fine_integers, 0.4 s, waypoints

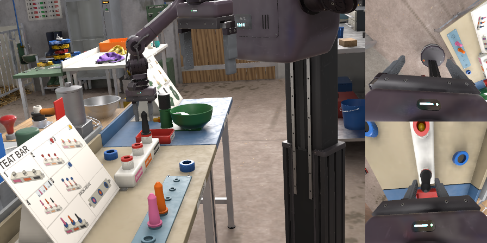R 101 -626 152, 0 0 -100, 64 -77 0, 44. L 467 181 482, 0 0 -100, 0 -100 0, 110. Base. Camera 1076 862 639, -59 -76 -28, -77 63 -9
10139,-62594,15152,-29502,-10744,24,4442,46710,18072,48188,-31395,-8,46,11000,0,0,0

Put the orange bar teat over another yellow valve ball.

11598,-60314,21160,-29513,-10747,26,4442,46655,18137,48203,-31408,-7,54,11000,-1,-2,2
